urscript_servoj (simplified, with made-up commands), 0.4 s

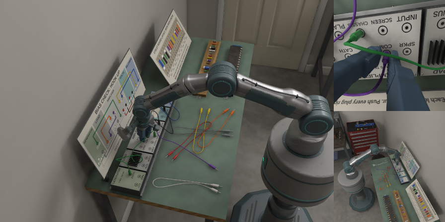R joints -11 61 64 -5 49 34, 750 127 76, 11 -4 -99, 34 94 -1, 15. Torso joints 267. Base. Camera 252 995 1328, 26 -63 -73, -94 -33 -5
servoj([-0.1963, 1.0571, 1.1236, -0.0858, 0.8605, 0.5943])
rq_move(212)
set_torso([0.267])
set_base([0.000, 0.000, 0.0000])

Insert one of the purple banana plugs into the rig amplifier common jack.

servoj([-0.2046, 0.9763, 1.1775, -0.0752, 0.8908, 0.5951])
